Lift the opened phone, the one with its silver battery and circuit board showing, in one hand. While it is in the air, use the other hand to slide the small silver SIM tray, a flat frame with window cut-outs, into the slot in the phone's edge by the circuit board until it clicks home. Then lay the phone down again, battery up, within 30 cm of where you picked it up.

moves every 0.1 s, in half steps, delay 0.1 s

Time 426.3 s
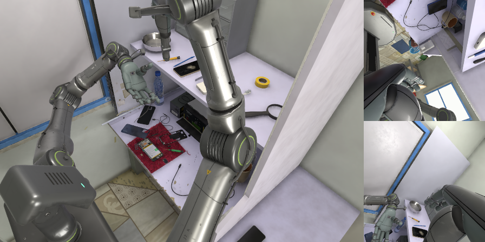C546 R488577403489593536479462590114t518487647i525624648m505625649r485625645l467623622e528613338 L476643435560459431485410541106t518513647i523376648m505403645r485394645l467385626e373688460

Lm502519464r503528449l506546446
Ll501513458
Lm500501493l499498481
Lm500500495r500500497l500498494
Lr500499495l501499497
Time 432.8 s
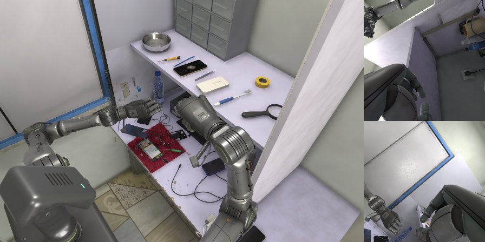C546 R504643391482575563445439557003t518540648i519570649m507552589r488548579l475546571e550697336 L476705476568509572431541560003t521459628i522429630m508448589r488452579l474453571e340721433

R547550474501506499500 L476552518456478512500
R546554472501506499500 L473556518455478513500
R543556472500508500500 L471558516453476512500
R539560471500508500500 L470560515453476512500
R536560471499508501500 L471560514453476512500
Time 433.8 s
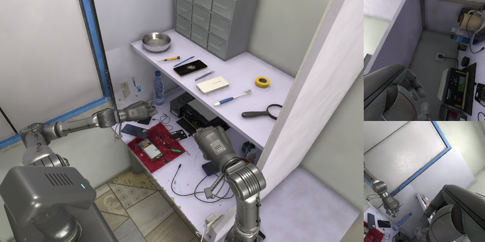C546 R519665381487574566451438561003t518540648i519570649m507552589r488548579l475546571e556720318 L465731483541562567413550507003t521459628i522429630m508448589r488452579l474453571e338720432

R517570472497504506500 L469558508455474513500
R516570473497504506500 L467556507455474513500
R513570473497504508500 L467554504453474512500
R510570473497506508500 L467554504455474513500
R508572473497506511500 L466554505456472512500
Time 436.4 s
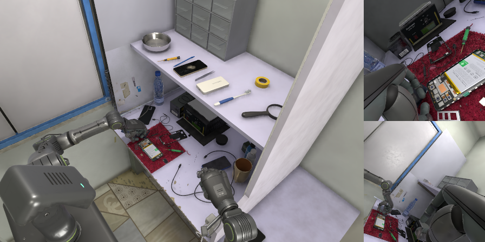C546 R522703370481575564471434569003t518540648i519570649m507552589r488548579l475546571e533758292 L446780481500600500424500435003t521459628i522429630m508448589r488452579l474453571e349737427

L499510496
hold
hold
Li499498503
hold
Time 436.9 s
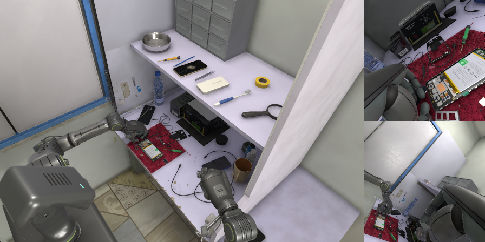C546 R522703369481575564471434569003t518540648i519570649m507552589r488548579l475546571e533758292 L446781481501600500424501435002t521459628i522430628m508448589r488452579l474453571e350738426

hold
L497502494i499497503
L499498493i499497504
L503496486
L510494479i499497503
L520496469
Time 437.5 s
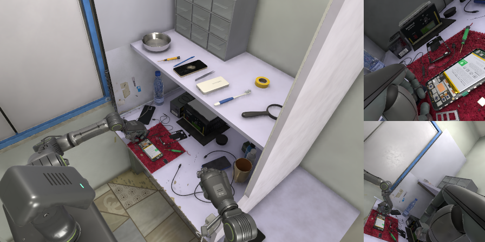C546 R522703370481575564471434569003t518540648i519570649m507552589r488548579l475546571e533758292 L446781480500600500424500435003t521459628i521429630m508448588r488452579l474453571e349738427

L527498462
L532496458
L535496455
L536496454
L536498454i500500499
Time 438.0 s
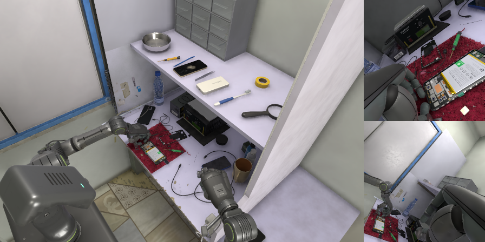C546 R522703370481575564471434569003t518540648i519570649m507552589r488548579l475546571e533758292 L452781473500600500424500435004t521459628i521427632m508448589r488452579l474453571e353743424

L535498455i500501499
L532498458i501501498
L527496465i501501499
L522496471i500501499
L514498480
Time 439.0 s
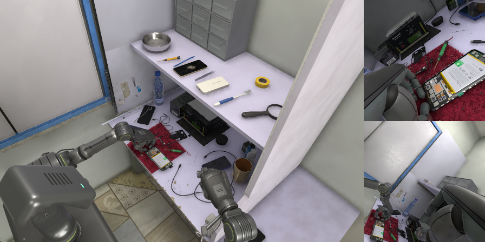C546 R522703370481575564471434569003t518540648i519570649m507552589r488548579l475546571e533758292 L459781464500600500424500435003t521459628i521429630m508448588r488452579l474453571e363753418

hold
hold
L490484507500502500500t500503500i500498500
L480472517500506500500t500507500i499494500
L464466523500516500500t500508500i499493500
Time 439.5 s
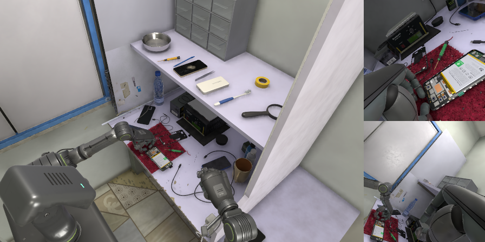C546 R522703370481575564471434569003t518540648i519570649m507552589r488548579l475546571e533758292 L459780464500600500424500435005t521460628i521428630m508448589r488452579l474453571e363753419

L454468525500528500500t500505500
L447476523500538500500i500498500
L446480519500542500500
L447484518500544500500
L449486516499542499500
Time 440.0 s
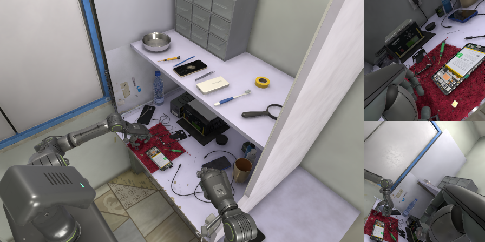C546 R522703370481575564471434569003t518540648i519570649m507552589r488548579l475546571e533758292 L450775469499600500412499452014t521467628i521422630m508448589r488452579l474453571e350738427

L456486515499538499500
L462488512499532499500
L474490508
hold
hold
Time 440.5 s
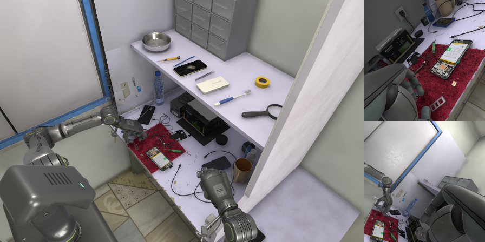C546 R522703370481575564471434569003t518540648i519570649m507552589r488548579l475546571e533758292 L443773472500600500404500473014t521467628i521422630m508448589r488452579l474453571e341725431

L497498497500502500500
hold
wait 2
L500512489501492499500
L502524482501484499500
L502536476501480499500
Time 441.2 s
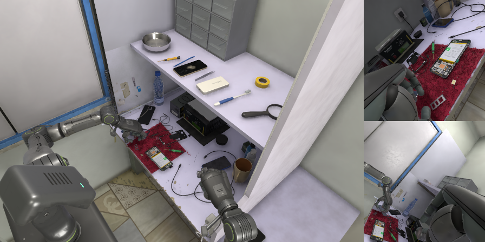C546 R522703370481575564471434569003t518540648i519570649m507552589r488548579l475546571e533758292 L442774472500600500404500473014t521467628i521422630m508448589r488452579l474453571e340724431

L502536482501484499500
L502532487
L500526492501494501500
L500518494
hold
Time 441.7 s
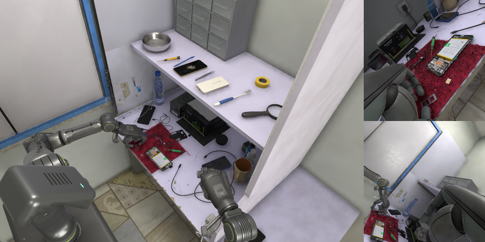C546 R522703370481575564471434569003t518540648i519570649m507552589r488548579l475546571e533758292 L443780469500600500407500464014t521467628i521422630m508448589r488452579l474453571e341732425

hold
L499500499500500500500
Li500500501
hold
Lt500498500i500501501
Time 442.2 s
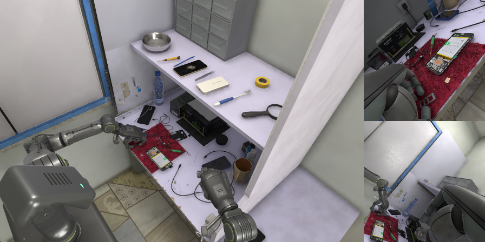C546 R522703370481575564471434569003t518540648i519570649m507552589r488548579l475546571e533758292 L443782469500600500407500464014t521467628i521422629m508448588r488452579l474453571e341733425

Lt500495500i500504501
L497502497
Li500505500
Li500505500
Lt500499500
Lt500498500i500504501
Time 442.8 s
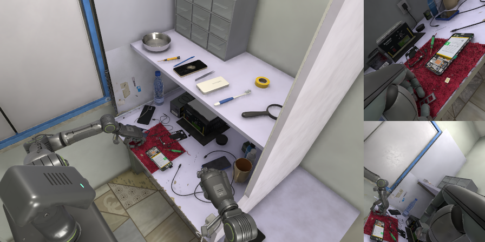C546 R522703370481575564471434569003t518540648i519570649m507552589r488548579l475546571e533758292 L443782469500600500407500464006t521462628i521428629m508448588r488452579l474453571e341733425

Lt500498500i500504501
Lt500497500i500504501
Lt500499500i500501501
Lt500498499i500501499m500500499r500500499l501500499
Lt500497498i500503498m500500496r500500496l501500497
L499496499
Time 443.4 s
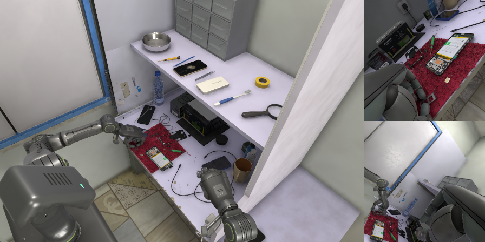C546 R522703370481575564471434569003t518540648i519570649m507552589r488548579l475546571e533758292 L443782469500600500407500464002t521460628i522431629m508448588r488452578l475453571e341733425

L500486497t500496499m500500496r500500496l501500497
L500466497m500500496r500500496l501499497
L500444497i501504499m500500496
L503418494m500500496r500500497l500500497
L511402489497500497500t501496498m500500496r500499497l500500497
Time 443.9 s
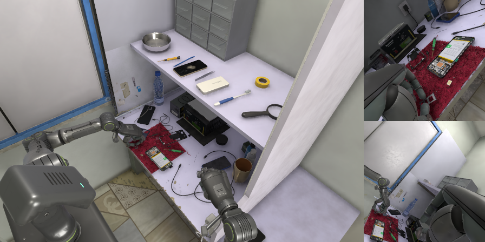C546 R522703370481575564471434569003t518540648i519570649m507552589r488548579l475546571e533758292 L442777469500600500407500463002t521460628i522432630m508448581r488453572l475452566e340730427

L542416468490498493500
L573442443482494487500m500499498l500499498
L599466424475494483500r499498499
L609478414471494481500
L613476410471496481500
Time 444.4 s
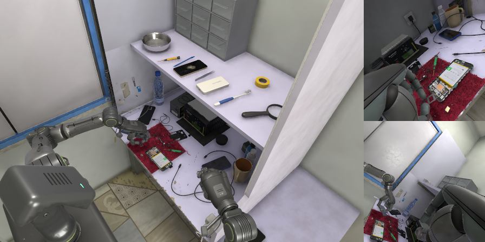C546 R522703370481575564471434569003t518540648i519570649m507552589r488548579l475546571e533758292 L454764460507599491408503461003t521460628i522432630m508447577r488451569l474452562e344726432

L613472407472496483500
L610466407472496483500
L609462406473498484500
L606456406473500484500
L603450403475500485500
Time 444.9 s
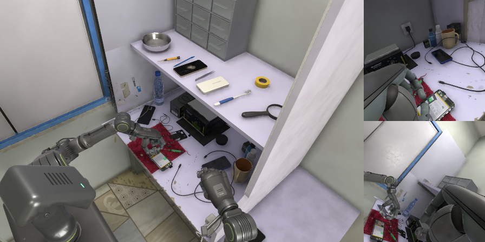C546 R522703370481575564471434569003t518540648i519570649m507552589r488548579l475546571e533758292 L476759442518594473410506458003t521460628i522432630m508447577r488450569l474452562e364744429

L601446403475502485500
L596442401476502487500
L591438398476504487500
L587432397475504488500
L582428395476504490500
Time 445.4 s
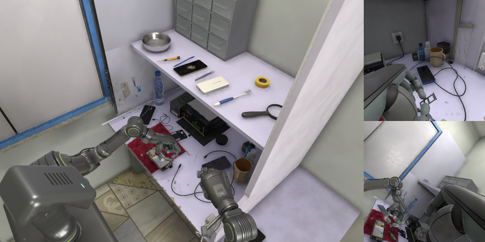C546 R522703370481575564471434569003t518540648i519570649m507552589r488548579l475546571e533758292 L495748422526587457410507458003t521460628i522432630m508447577r488450569l474452562e389757423

L580426395476506490500
L574422392478506491500
L568420392478508491500
L561416391478508491500
L556416391479510493500
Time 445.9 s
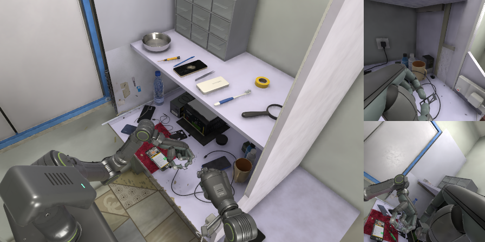C546 R522703370481575564471434569003t518540648i519570649m507552589r488548579l475546571e533758292 L510734401530577443409506460003t521460628i522432630m508447577r488450569l474452562e416762414

L548416392482510493500
L543420397483510494500
L533430413485508496500
L524444430487506496500
L512464455
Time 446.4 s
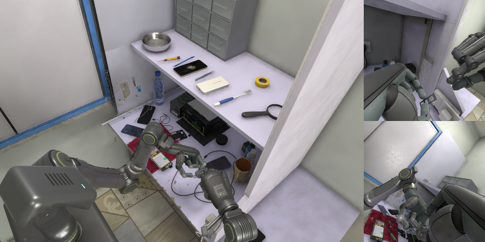C546 R522703369481575564471434569003t518540648i519570649m507552589r488548579l475546571e533758292 L519718382529568433407505465003t521460628i522432630m508447577r488450569l474452562e440760402

hold
L500490489
hold
hold
L499498499
hold
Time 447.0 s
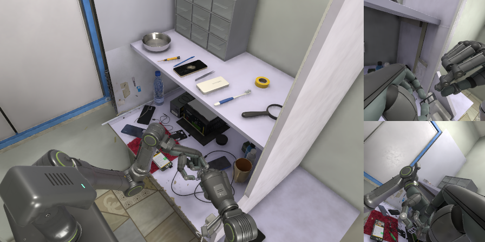C546 R522703369480575564471434569003t518540648i519570649m507552589r488548579l475546571e533758292 L520715377529566431406505466003t521460628i522432630m508447577r488450569l474452562e446759398

hold
L497500500
hold
L497500500
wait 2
R496506507
R493516513499500501500
R490524518
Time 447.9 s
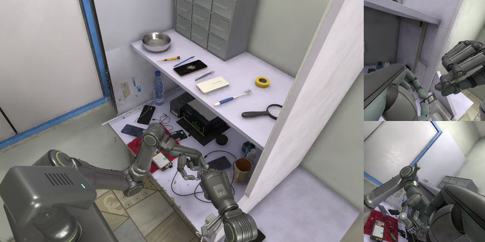C546 R522704370481575564471434569003t518540648i519570649m507552589r488548579l475546571e533758292 L520715377529566431406505466003t521460628i522432630m508447577r488450569l474452562e446759398

R490526518
R491522517
R493518513
R494510508499498501500 L499498499
hold
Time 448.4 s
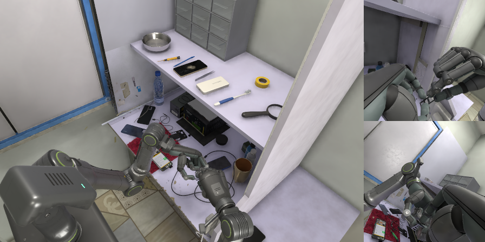C546 R521708373480575563471434569003t518540648i519570649m507552589r488548579l475546571e524761295 L520715378529566431406505466003t521460628i522432630m508447577r488450569l474452562e446759398

R499500501
hold
hold
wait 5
R497498500t500504500i500496500
Rt500506500i501495500
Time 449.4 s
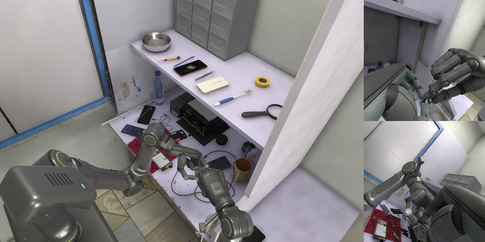C546 R521709374479575562471434570003t518540648i519570649m507552589r488548579l475546571e524762296 L520715378529566431406505466003t521460628i522432630m508447577r488450569l474452562e445759399

Ri501494500
R499498499t500505500i501494500
Rt500505500i500495500 L499498499
Rt500503500
Rt500504498i501495498m500500498r500500498l500500499
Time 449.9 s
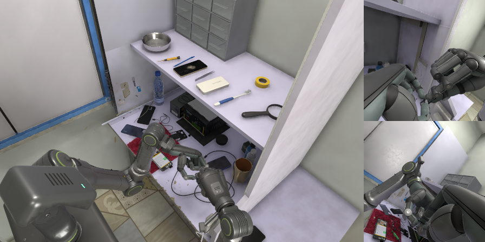C546 R521709374479575562471434570000t518547648i520563650m507552588r488548579l475546571e523762296 L520715378529566431406505466003t521460628i522432630m508447577r488450569l474452562e445759399

Rm500500496r500500496l500500497
Rt500505498i501494498
Ri500495499m500500496r500500496l501501497
Rm500500497r500501497l501501498
Rl500501498
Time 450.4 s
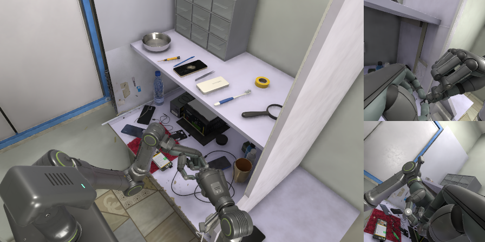C546 R521709374479575562471434570000t518548648i520561649m507552584r488548575l475547568e523762296 L520715378529566431406505466003t521460628i522432630m508447577r488450569l474452562e446759399

hold
Lt500498499i500502499
Lt499500500i500501500
Lt500501500i500499500
Lt500501500
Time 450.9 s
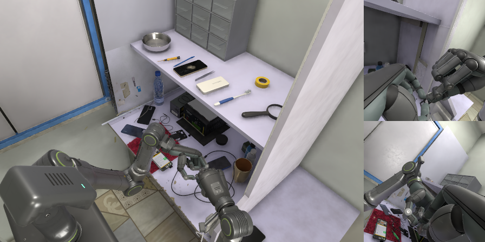C546 R521709374479575562471434570000t518547648i520561649m507552582r488549573l474548566e523762296 L520715378529566431406505466003t521460628i522432630m508447577r488450569l474452562e445759399

Lt500502500i500498500
Li500497500m500500501
Lt500505500i499493500m500501505r500501505l501502503
Lt499508501i498491500m500500507l501503504
Lt499510502i498490500m500500507l500501506
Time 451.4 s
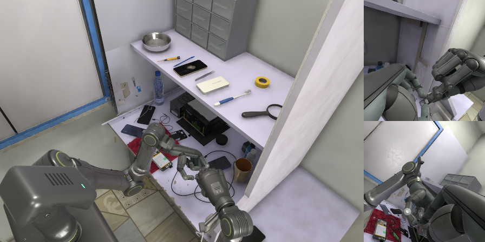C546 R521709374479575562471434569000t518548648i520561649m507552582r488549573l474548566e523761296 L520715378529566431406505466007t521463628i522428630m508448579r488451570l475452563e445759399

Lt499510501i499490500m500500506r500500502l500500504
Lt498510502i498489501r500500502l500499503
Lt497510507i498489506r500500502l501500502
Lt497510513i498491511m500500501r500500502l501500502
Lt499509514i499490516r500500502
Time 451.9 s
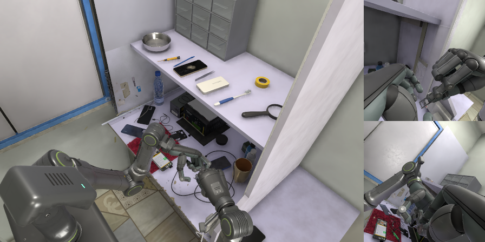C546 R521709374479575562471434570000t518548648i520561649m507552582r488549573l474548566e523761296 L520715378529566431406505466032t519479632i519411632m508448587r488451576l474453569e445759399

Lt501511510i500493512l500500501
Lt502510505i500490507r500501502
Lt502509502i500490502
hold
Lt500503500
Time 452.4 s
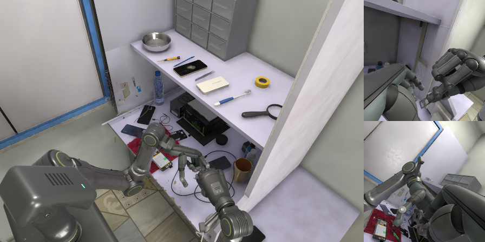C546 R521709374479575562471434570000t518548648i520561649m507552582r488549573l474548566e523761296 L520715378529566431406505466056t519495648i518394649m508448588r488452578l474454571e445759399

Lt498502500
hold
hold
L497498500
L496498504
Rt502505499i501497499m500500499r500500499 L491498517
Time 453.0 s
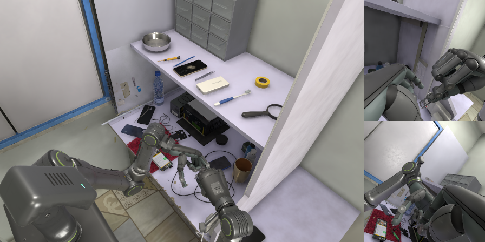C546 R521709374479575562471434570000t518548648i520561649m507552582r488549573l474548566e523761296 L520715378529566431406505466062t518499648i518391649m508448588r488452579l474454571e445759399

L485502534
L481512555503498500500
L475526575508496503500
L473542584518490505500
L472558586530484508500
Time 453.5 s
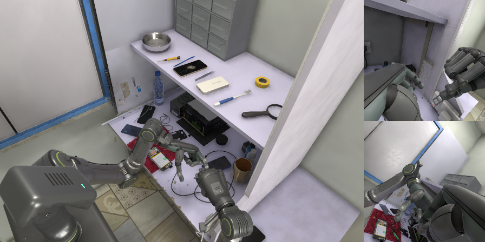C546 R521709374479575562471434569000t519548648i520561649m507552581r488549572l474548566e523762296 L517718387529568433407505465062t518499648i518391649m508448588r488452579l474454571e438758408

R499498496499502501500 L470568584538480511500
R497498494496502510500 L468572581542478512500
R497498491493504518500 L459574581544478516500
R497496491488506528500 L453572581545478518500
R497496489485508537500 L446570583543478522500
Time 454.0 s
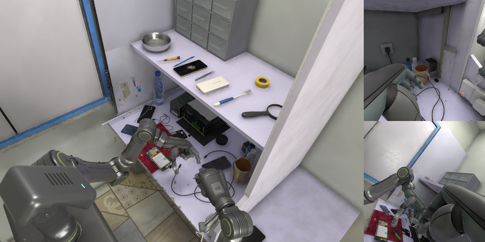C546 R520709373475575561476434572000t519548648i520561649m507552581r488549572l474548566e524762296 L511732405531584455411509455062t517499648i518391649m508448588r488452579l474454571e426760412

R499494487484508541500 L441570582543478525500
R499494487484508544500 L435570582541476528500
R499492487482508545500 L431570581538476530500
R499492487481510546500 L427572579538478533500
R499490487481510546500 L422572578535478536500
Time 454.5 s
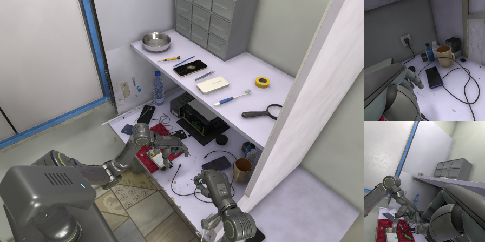C546 R519708371458573554498439579000t519548648i520561649m507552581r488549572l474548566e527762293 L499746422521596484418508444062t517499648i518391649m508448588r488452579l474454571e417764409

R502490487481510546500 L428580567531480534500
R503488489482510545500 L441590549522484529500
R503488489482508545500 L461594529
R503488489482508545500 L479588512
R504488490481510546500 L489568503504498504500
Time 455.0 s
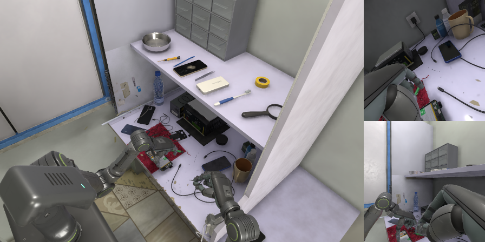C546 R519706369440563549520452586000t519548648i520561649m507552581r488549572l474548566e530761289 L487763435504600500423503436062t517499648i518391649m508448588r488452579l474454571e409769401

R507486490481510546500 L496542499
R507486490481510546500
R507486490482510545500
R510488490482510545500
R510488490482510545500
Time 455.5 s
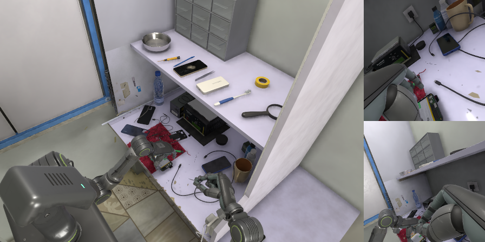C546 R520703368426548547538473588000t519548648i520561649m507552581r488549572l474548566e533761285 L486770435502600502423503436062t517499648i518391649m508448588r488452579l474454571e406773394

R511488492481510544500
R511490492482510542500
R510492493482508536500
R509494494485506531500 L499498499
R507494496490504521500
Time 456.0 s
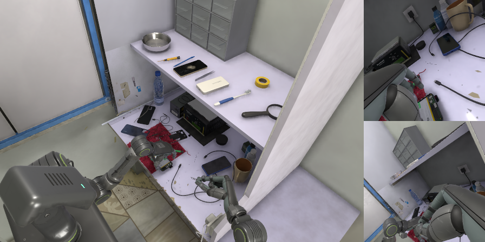C546 R521700366417531547548495588000t519548648i520561649m507552581r488549572l474548566e536761281 L486770435502600502423503436062t517499648i518391649m508448588r488452579l474454571e406773394

hold
R501498499497502506500
R499498499
hold
hold
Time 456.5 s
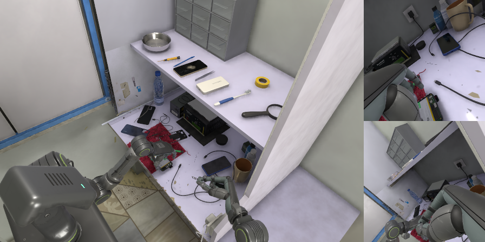C546 R522700366416527547549502587000t519548648i520561649m507552581r488549572l474548566e537760280 L486770435502600502423503436062t517499648i518391649m508448588r488452579l474454571e406773394

hold
L500514500
L499528501
L499538501
L497540500501500501500
L499534499
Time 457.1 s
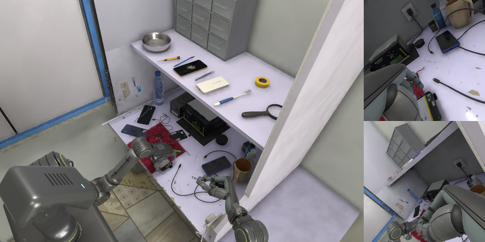C546 R522700366416527547549502587000t519548648i520561649m507552581r488549572l474548566e537760280 L486774435502600502423503436062t517499648i518391649m508448588r488452579l474454571e405774392

L499526499
L500516500500500500500
hold
hold
L499504499t501499500
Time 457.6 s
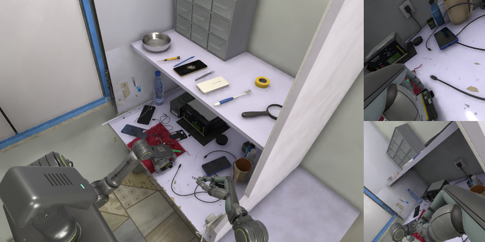C546 R522700366416527547549502587000t519548648i520561649m507552581r488549572l474548566e537760280 L487778435501600502423502436062t517499648i518391649m508448588r488452579l474454571e404775388

hold
Lt501498500
Lt501497500i500502500
Lt501494500i500505500
Lt501493500i500505500
Lt501492501i500505500
Lt500492501i500505499
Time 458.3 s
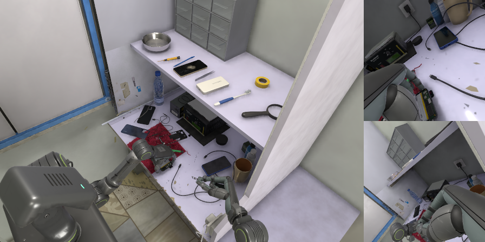C546 R522700366416527547549502587000t519548648i520561649m507552581r488549572l474548566e537760280 L486778435501600501423502436058t517498647i518395649m508448588r488452579l474454571e404775389

Li500505497
Lt501493500i500506493
Lt501494500i500500501
Lt501494500
Lt501493500
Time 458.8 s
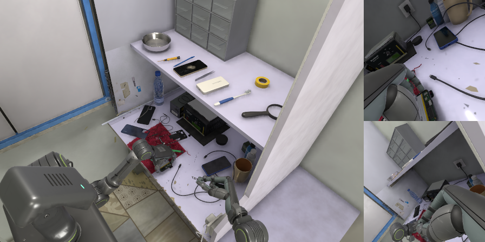C546 R522700366416527547549502587000t519548648i520561649m507552581r488549572l474548566e537760280 L486778435501600501423501436054t517495648i517400647m508448588r488452579l474454571e404775389

Lt501493499
Lt500492497
Lt500491493
Lt501482499i501516499m500500499r500500498l500500499
Lt502470499i503533495m500500496r500500496l501500497
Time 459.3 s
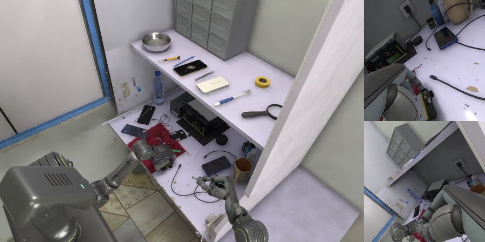C546 R522700366416527547549502587000t519548648i520561649m507552581r488549572l474548566e537760280 L487778435502600502423502436046t518487643i518399649m508448588r488452579l474454571e404775388

Lt503459496i505547489
Lt503459492m500500496r500500496l501499497
Lt503458490m500500496r500500497l501499497
Li505544488m500500496r500500497l501499497
Rt500505499i500496499 Lm500500496r500499497l500499497
